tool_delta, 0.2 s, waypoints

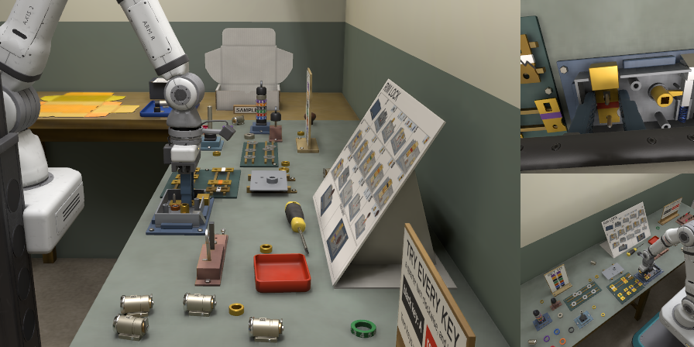R -151 428 1227, 0 100 0, -1 0 -100, 29. Base. Camera 452, 0 29 96, 100 0 0

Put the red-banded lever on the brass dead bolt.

R500500500500500500503 B500500500
